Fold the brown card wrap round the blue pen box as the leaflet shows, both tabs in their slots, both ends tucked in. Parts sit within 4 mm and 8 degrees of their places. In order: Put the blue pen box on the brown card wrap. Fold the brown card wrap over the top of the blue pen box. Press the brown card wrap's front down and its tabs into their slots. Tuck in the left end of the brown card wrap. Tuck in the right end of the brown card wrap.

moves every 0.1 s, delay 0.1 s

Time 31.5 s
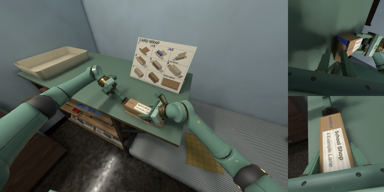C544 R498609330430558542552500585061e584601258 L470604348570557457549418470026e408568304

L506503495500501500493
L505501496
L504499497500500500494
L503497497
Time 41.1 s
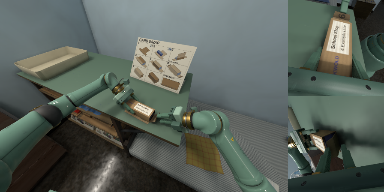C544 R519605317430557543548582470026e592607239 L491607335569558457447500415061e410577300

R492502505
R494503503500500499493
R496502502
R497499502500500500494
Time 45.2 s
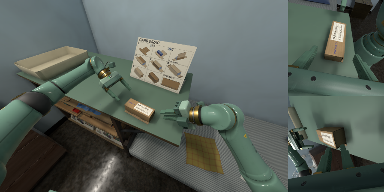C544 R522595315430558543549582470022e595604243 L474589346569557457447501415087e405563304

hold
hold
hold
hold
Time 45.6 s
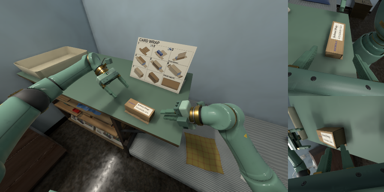C544 R522595315430558542549582470022e595604243 L471587347569558457447501415087e405561305

hold
hold
hold
hold
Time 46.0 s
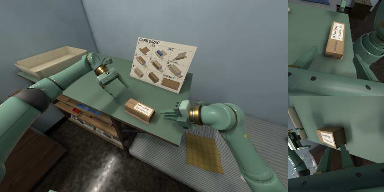C544 R522595315430558542549582470022e595604243 L471587347569558457447501415087e405561305

hold
hold
hold
hold
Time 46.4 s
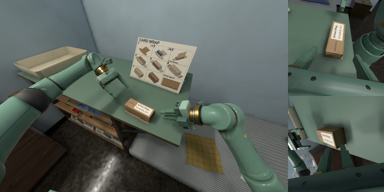C544 R522595315430558542549582470022e595604243 L471587347569558457447501415087e405561305

done
